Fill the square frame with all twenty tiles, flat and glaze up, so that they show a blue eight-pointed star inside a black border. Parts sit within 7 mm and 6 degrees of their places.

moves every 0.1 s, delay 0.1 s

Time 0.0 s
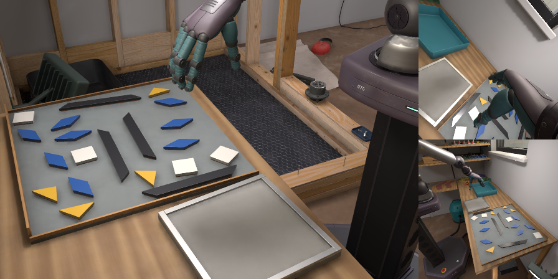C534 R497592435500600500426500433096t515488623i521606624m504606625r487607622l472604602e577498503

hold
B499496496
B497485486
R500500502 B495470472
R498500504 B492456460
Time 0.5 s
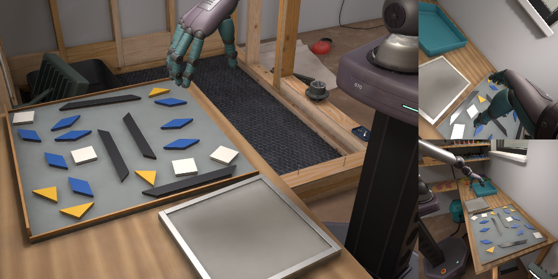C534 R495592441500600501424500435096t515488623i521606624m504606625r487607622l472604602e576498506

R498500504 B490447451
B488442445
B488442444
B488445447
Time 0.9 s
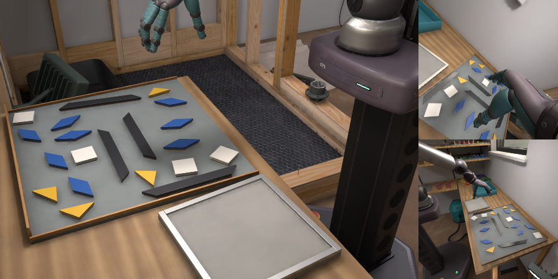C534 R476592485500600500414500448096t515488623i521606624m504606625r487607622l472604602e567498536

B490452455
B493463465
B496477478
hold
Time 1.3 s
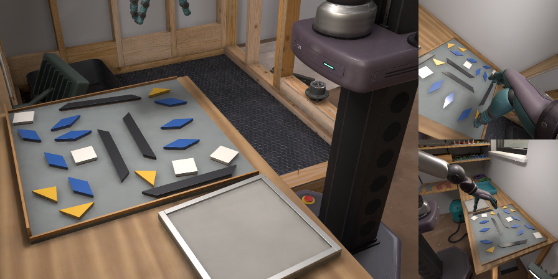C534 R469592513500600500409500458096t515488623i521606624m504606625r487607622l472604602e565498553

hold
hold
hold
hold
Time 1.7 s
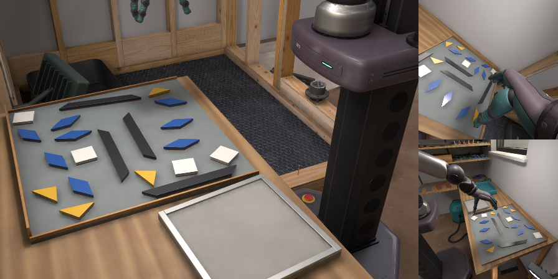C534 R469592513500600500409500458096t515488623i521606624m504606625r487607622l472604602e565498555

hold
hold
hold
Rt501500500i500501500
Rt520512503i501507497m500504500r500501500
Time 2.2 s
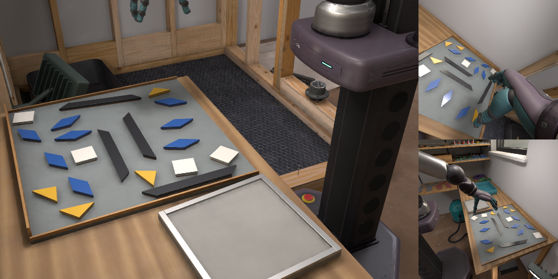C534 R469592514500600500409500458096t515488623i521606624m504606625r487607622l472604602e565498555

Rt550542495i502517492m500514497r499509497l499502499
Rt559572477i504532479m500534488r498516493l495508495
Rt535589458i505530478m500534485r496530483l491514489
Rt495580455m500529482l490515486
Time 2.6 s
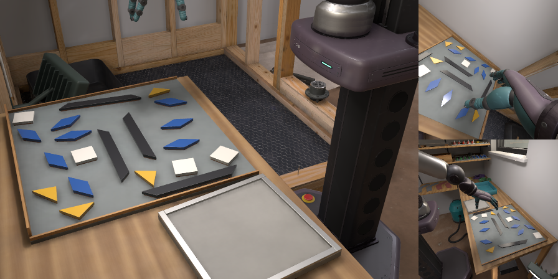C534 R469592514500600500409500458076t573538613i524627613m504630619r486619617l469609600e565498555

Rr497520484l493510490
Rt482521488m501508492l496506493
Rt491503501i501500500m501492507r499503497l499502497
Rt494492510i502489509m500448523r501471518l501490508
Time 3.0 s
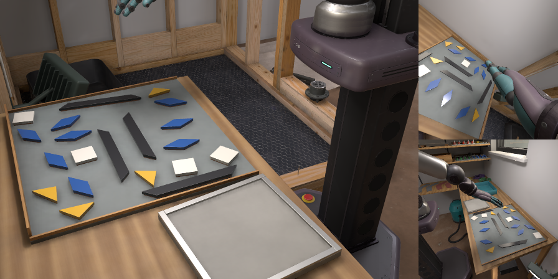C534 R469592514500600500409500458028t560601575i526638604m504651605r483642600l461620589e565498555

Rt489485516i503482513m500401501r505416513l507449517
Rt481480515i502481513m501402453r507398472l515421491
Rt480485509i501487507m502441442r506427443l515431459
Rt487491503m501485460l513468451
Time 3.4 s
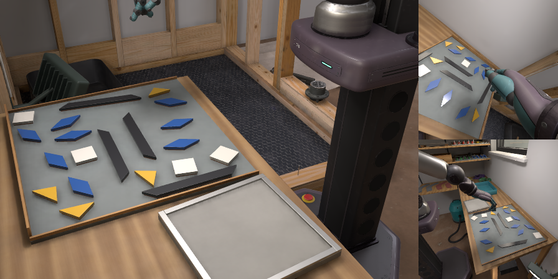C534 R469592514500600500409500458000t547588591i529618618m504554608r487563613l465570606e565498555

Rt493496501i500498500l506495472
Rt499497502i500499500m500500494l500500490
R500500500i500501499m500501495r500501495l500500496
R496503500t500498500i501503498r500501496l500501497
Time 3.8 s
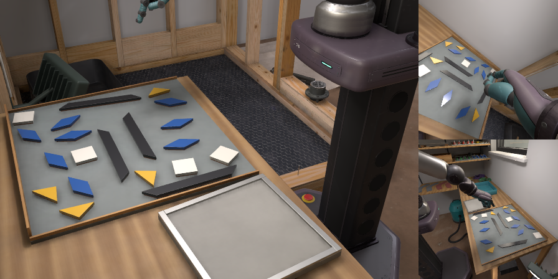C534 R469592514500600500409500458000t533580594i528608623m505539568r490537563l478537557e565498555

R489507500499500501500t500499499i501504498
R478514500499500502500t499500499
R466521500499500503500
R456529500499500504500
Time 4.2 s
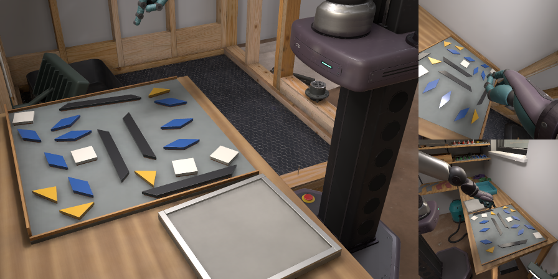C534 R464595514499600499409499458000t533578594i528606624m505540564r490538559l478538554e558500556

R448535500498500505500
R444538500498500506500
R442539500498500506500
R442539500498500506500
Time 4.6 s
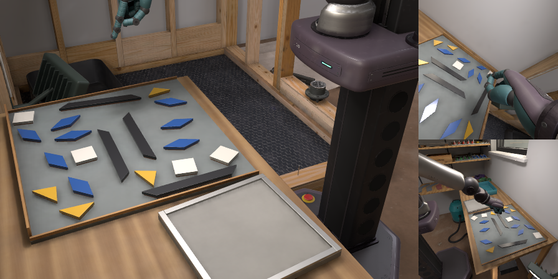C534 R448605514495600497409494458000t533578594i528606624m505540564r490538559l478538554e540507558

R442539500498500506500
R442539500498500506500
R442539500498500506500
R442539500498500506500
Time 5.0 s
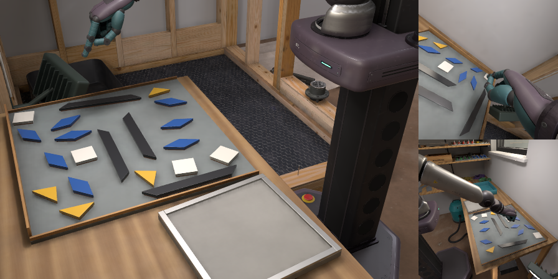C534 R429617513489599494410488458000t533578594i528606624m505540564r490538559l478538554e522520560

R442539501498501506500
R442538501498501506500
R443538501498501506500
R447539501498500506500
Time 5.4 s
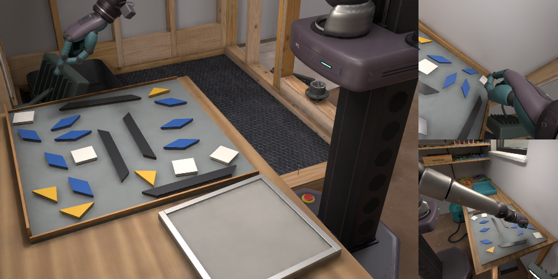C534 R411630513484598492411482459000t533578594i528606624m505540564r490538559l478538554e508537560

R452539501498500506500
R459538501498500505500
R465535501498501504500
R474531501
